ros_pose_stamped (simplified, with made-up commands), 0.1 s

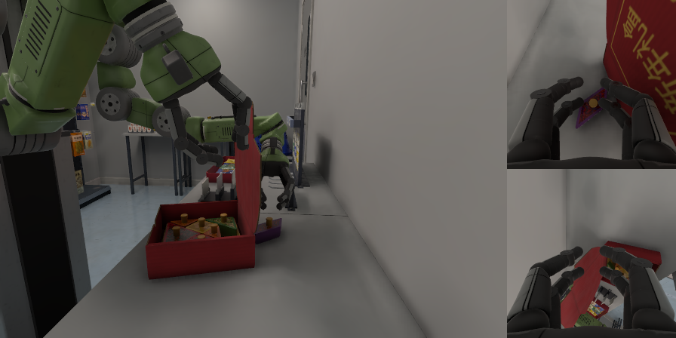R 540 -210 1029, 37 38 -85, -80 -33 -50, 24, tips 18 -20 146, 18 20 147, -18 20 147, -18 -20 146. L 574 56 856, 11 -75 -65, -99 -15 0, 24, tips 18 20 146, 18 -20 146, -18 -20 146, -18 20 146. Base. Camera 654 -579 1083, -19 96 -23, 98 20 1
right_pose: {position: {x: 0.5403, y: -0.2102, z: 1.0291}, orientation: {x: -0.813, y: 0.512, z: -0.060, w: 0.269}}
right_gripper: {position: 0.0238}
right_thumb: {thumb_x: 0.0184, thumb_y: -0.0198, thumb_z: 0.1463}
right_index: {index_x: 0.0184, index_y: 0.0200, index_z: 0.1467}
right_middle: {middle_x: -0.0184, middle_y: 0.0205, middle_z: 0.1465}
right_ring: {ring_x: -0.0184, ring_y: -0.0203, ring_z: 0.1465}
left_pose: {position: {x: 0.5741, y: 0.0558, z: 0.8557}, orientation: {x: 0.691, y: -0.592, z: 0.315, w: 0.272}}
left_gripper: {position: 0.0239}
left_thumb: {thumb_x: 0.0184, thumb_y: 0.0199, thumb_z: 0.1462}
left_index: {index_x: 0.0184, index_y: -0.0199, index_z: 0.1463}
left_middle: {middle_x: -0.0184, middle_y: -0.0198, middle_z: 0.1464}
left_ring: {ring_x: -0.0184, ring_y: 0.0197, ring_z: 0.1463}
base: {forward: 0.0000, left: 0.0000, turn_left: 0.000}

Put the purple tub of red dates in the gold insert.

right_pose: {position: {x: 0.5404, y: -0.2100, z: 1.0291}, orientation: {x: -0.813, y: 0.512, z: -0.060, w: 0.269}}
right_index: {index_x: 0.0184, index_y: 0.0199, index_z: 0.1459}
right_middle: {middle_x: -0.0184, middle_y: 0.0206, middle_z: 0.1471}
right_ring: {ring_x: -0.0184, ring_y: -0.0204, ring_z: 0.1464}
left_pose: {position: {x: 0.5704, y: 0.0498, z: 0.8489}, orientation: {x: 0.693, y: -0.589, z: 0.315, w: 0.271}}
left_gripper: {position: 0.0237}
left_thumb: {thumb_x: 0.0184, thumb_y: 0.0207, thumb_z: 0.1463}
left_index: {index_x: 0.0184, index_y: -0.0196, index_z: 0.1464}
left_middle: {middle_x: -0.0184, middle_y: -0.0203, middle_z: 0.1467}
left_ring: {ring_x: -0.0184, ring_y: 0.0202, ring_z: 0.1466}
